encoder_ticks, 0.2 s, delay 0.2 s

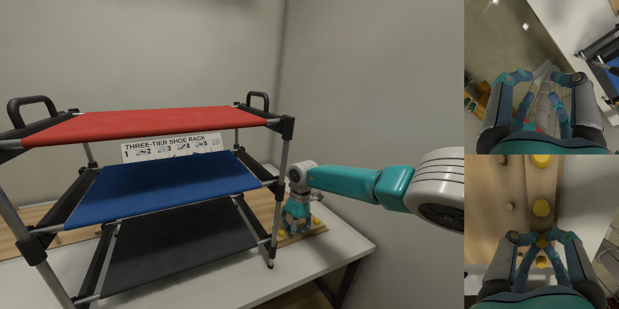R joints 29 29 -19 47 -142 73 51, 470 -422 34, -1 0 -100, -64 77 1, 12, tips 0 -14 122, 15 0 122, 0 12 121, -11 0 120. L joints 92 73 -67 129 -71 102 76, 332 270 504, 0 19 -98, 100 0 0, 40, tips 0 27 123, 27 0 123, 0 -27 123, -26 0 123. Torso joints 666. Base. Head -26 23. Camera 160 -40 497, 83 -40 -39, -43 -90 0
2379,2375,1829,2584,433,2875,2628,12,0,-14,122,15,0,122,0,12,121,-11,0,120,3099,2877,1284,3511,1236,3212,2917,40,0,27,123,27,0,123,0,-27,123,-26,0,123,666,0,0,2048,1755,2309

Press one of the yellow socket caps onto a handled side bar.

2357,2418,1829,2712,453,2959,2640,0,0,21,88,-29,0,68,0,-28,74,29,0,74,3099,2877,1284,3510,1236,3212,2917,40,0,27,123,26,0,123,0,-27,123,-26,0,123,666,0,0,2048,1755,2309
